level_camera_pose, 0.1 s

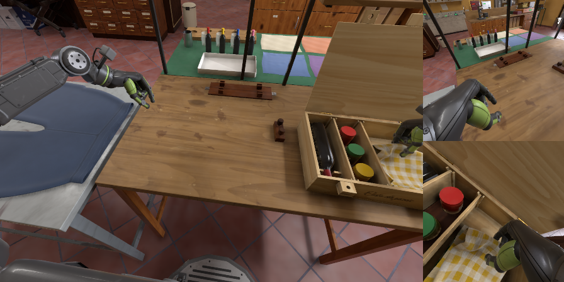R 609 476 361, -5 96 -29, 19 29 94, 13, tips 15 27 125, 16 67 125, 6 43 74, -10 40 66, -22 39 59. L -209 389 495, 46 87 -19, -27 -7 -96, 8, tips 15 -30 124, 16 -63 125, 6 -43 74, -10 -40 66, -21 -39 60. Base. Head 8 50. Camera 533, 0 77 64, 100 0 0
R652619340495596471519529594013t500500500i500500500m500500500r500500500l500500500 L448597374546587481473493404008t500500500i500500500m500500500r500500500l500500500 B500500500 E500500

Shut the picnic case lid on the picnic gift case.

R652619342495596473519527594013t500499500i499501500
